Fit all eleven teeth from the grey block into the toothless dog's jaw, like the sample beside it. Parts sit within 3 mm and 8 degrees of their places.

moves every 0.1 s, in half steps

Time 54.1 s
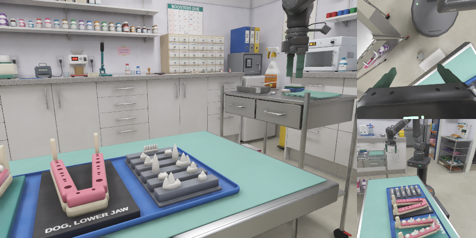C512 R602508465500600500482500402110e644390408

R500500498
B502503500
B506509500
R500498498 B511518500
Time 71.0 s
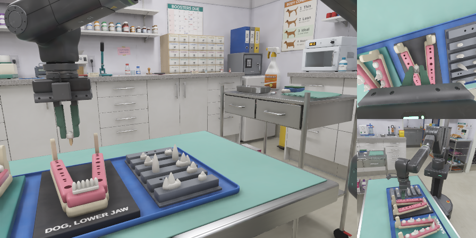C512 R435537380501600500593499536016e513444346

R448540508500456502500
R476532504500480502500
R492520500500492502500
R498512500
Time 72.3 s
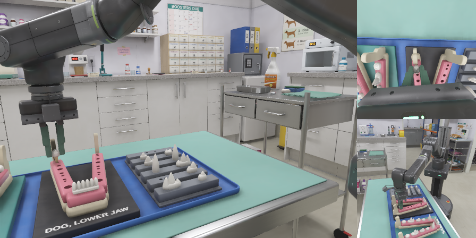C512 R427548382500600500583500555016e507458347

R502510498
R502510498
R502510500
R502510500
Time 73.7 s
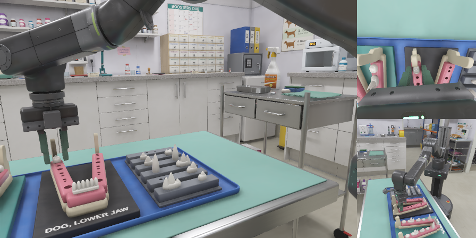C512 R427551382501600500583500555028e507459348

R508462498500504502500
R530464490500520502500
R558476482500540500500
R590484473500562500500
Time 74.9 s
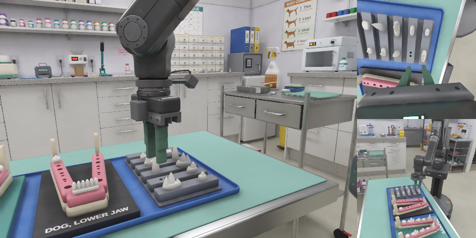C512 R490545363499600500557500418028e538412338

R550510484500536498500
R526508492500520498500
R516504496500510498500
R508500498500504500500
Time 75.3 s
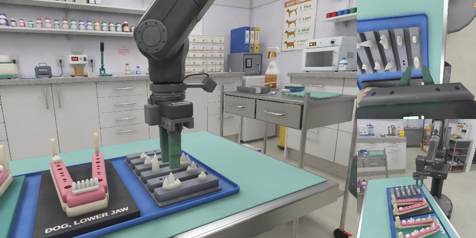C512 R495546362500600500545500411028e540410337

hold
hold
hold
R502516500
R502534502
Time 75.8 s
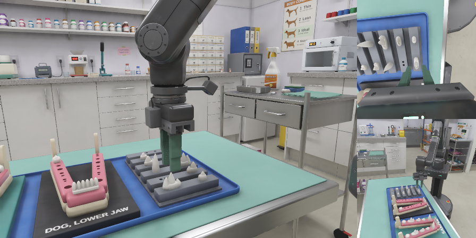C512 R495549362500600500545500411028e540411338

R502544502
R502544500
R502536498
R502524498
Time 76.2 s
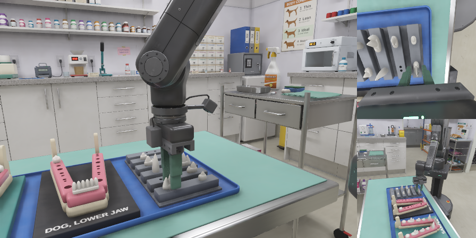C512 R495557362500600500545500411028e533417339

hold
R502502500
R500498500500500500472
hold
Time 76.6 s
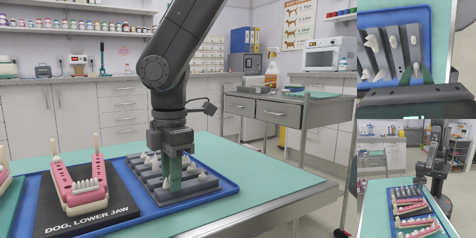C512 R495558362500600500545500411027e532418339

R502498500
hold
hold
hold
R502482500
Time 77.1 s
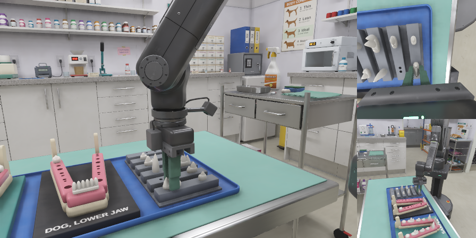C512 R495558362500600500545500411015e532418339

R500464500
R498454500500498500500
R492456500500492500500
R468462506500474500500
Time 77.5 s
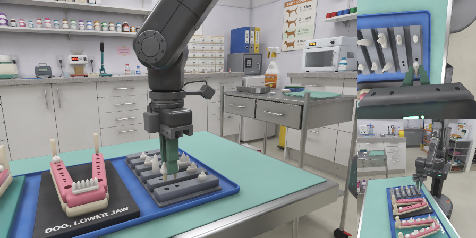C512 R494549362500600500550500413015e538413338

R440468512500454500500
R412474515500432500500
R392480519500416500500
R382486521500408500500
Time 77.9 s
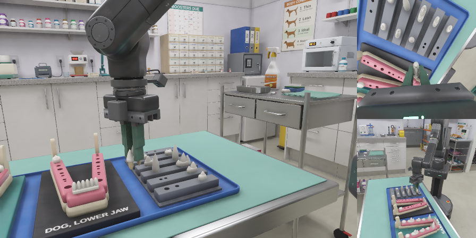C512 R473544366501600500587499451015e533417339

R380490521500404502500
R380494521500404502500
R380498521500406502500
R388502519500412502500
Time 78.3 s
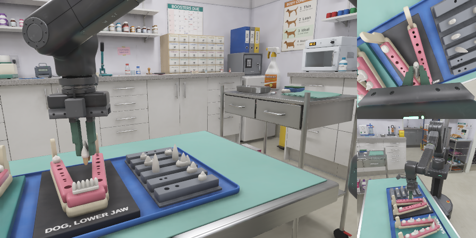C512 R447543371501600500598499520015e520432341

R404506517500424502500
R434508512500446502500
R462508506500468502500
R482504504500484502500
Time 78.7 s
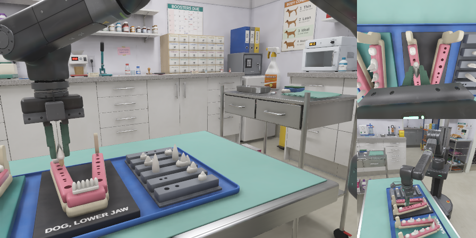C512 R434545373500600500584500553015e512445342

R490502502500492500500
R496500500500496500500
hold
hold
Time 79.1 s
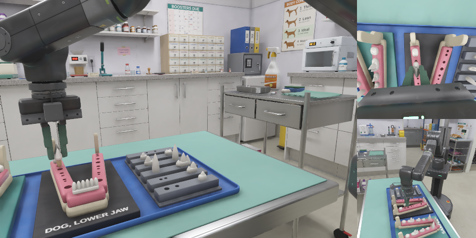C512 R433545373500600500583500556015e511447343

R502498500
hold
R502504500
R502508500
R502510500
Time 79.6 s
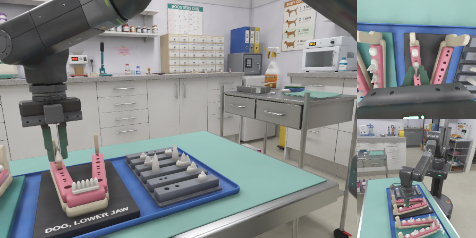C512 R433547373500600500583500556015e511448343

R502510500
R502510498
R502510498
R502510500
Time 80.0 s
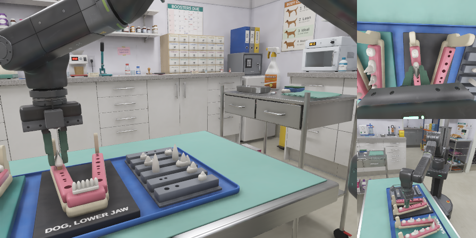C512 R433549373500600500583500556015e510449343

R502510500
R502508500
R502504500500500500513
hold
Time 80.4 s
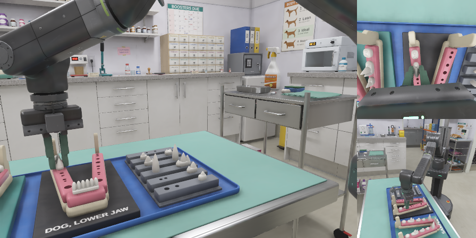C512 R433551373500600500583500556016e510450343

R502500500
hold
hold
hold
R500476498
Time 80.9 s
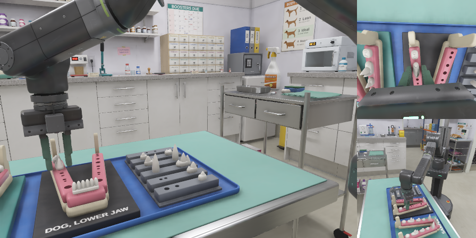C512 R433551373501600500583499556028e510450343

R502454500
R508438502500506502500
R518436506500516500500
R540438514500538500500
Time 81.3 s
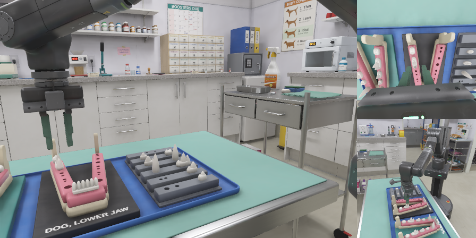C512 R435538374500600500588500548028e513443343

R562448524500560500500
R582460531500580500500
R592474537500594500500
R598490539500600500500
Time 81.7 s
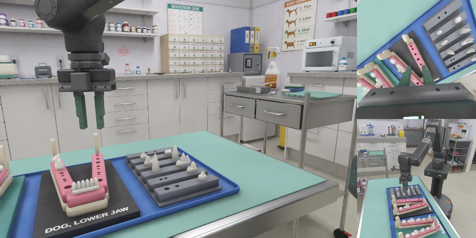C512 R453531381499600500599501487028e524427346

R600502539500600498500
R598516537500598498500
R594530535500594500500
R580544531500580500500
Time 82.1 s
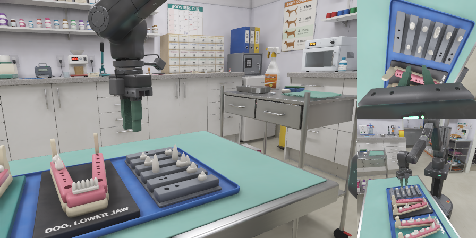C512 R474536389500600500566500425028e534419350

R560552522500562500500
R536548512500538498500
R516534506500516498500
R506520502500504500500
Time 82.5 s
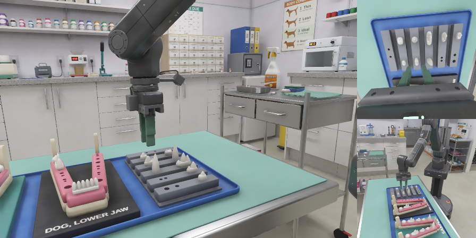C512 R480545392500600500546500411028e533420354

R504512500
R502504498500500500500
hold
hold
hold
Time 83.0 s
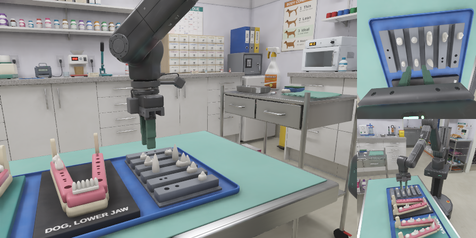C512 R480546392500600500546500411028e533421354

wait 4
R500516498
R500534496
R502544498
R502544498
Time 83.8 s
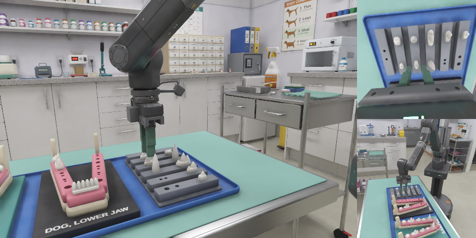C512 R480551392500600500546500411028e530425355

R502534500
R502522498
R502510500
hold
